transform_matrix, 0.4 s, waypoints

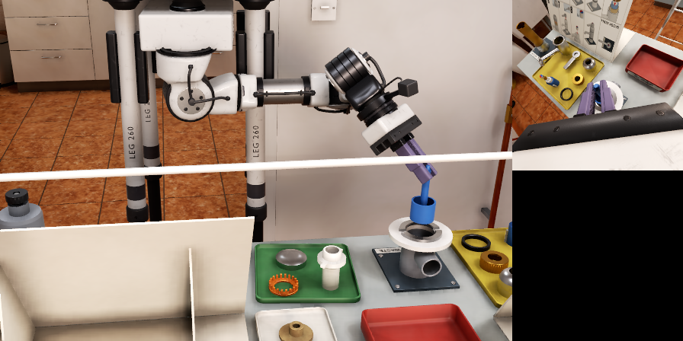R 629 436 200, 44 58 -68, 80 -60 0, 11. Camera 1633 124 663, -91 2 -41, 2 100 0
matrix: 0.411 0.797 0.442 0.629 0.547 -0.604 0.580 0.436 0.729 0.004 -0.684 0.200; gripper: 0.011

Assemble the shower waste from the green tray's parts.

matrix: 0.415 0.797 0.438 0.629 0.551 -0.604 0.576 0.435 0.724 0.003 -0.690 0.161; gripper: 0.000
